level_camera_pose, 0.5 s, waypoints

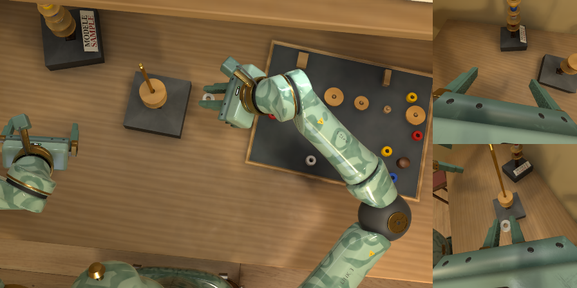R -16 918 275, -67 71 20, 29 0 96, 21. L -349 936 216, -18 73 66, 97 24 -1, 110. Base. Camera 1154, 0 98 19, 100 0 0
R496729319433571520529500596021 L413734304482573566597524499110 B500500500

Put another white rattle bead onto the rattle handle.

R471707328432571521529500596018 L413734304483573566597524499110
